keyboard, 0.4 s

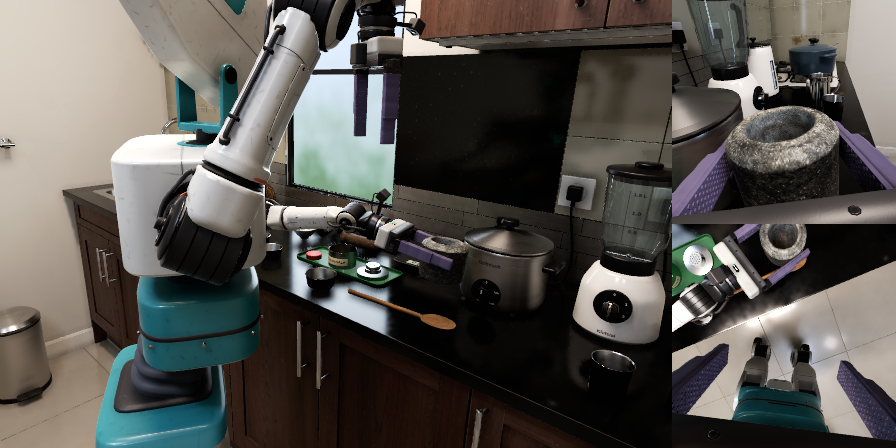R 71 79 866, 0 100 0, 30 0 -95, 128. L 270 357 948, 87 21 -45, -45 -9 -89, 104. Base. Camera 511, 1 29 96, 100 -2 0

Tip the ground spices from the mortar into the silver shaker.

L> d67 f17 s72 i3 e4 l2 x10
